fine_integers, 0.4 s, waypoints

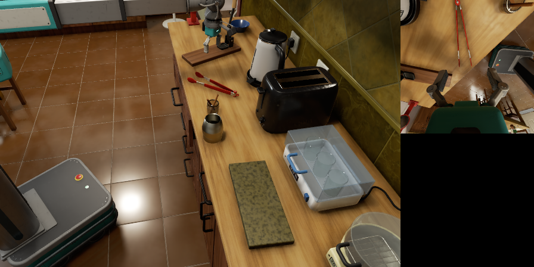R 777 -483 201, -1 0 -100, -99 -14 1, 70. Camera -23 -1247 785, 50 52 -69, 72 -69 0
77691,-48292,20094,23737,-20523,-92,6980

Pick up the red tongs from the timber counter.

77656,-48246,10266,23731,-20519,-95,6983
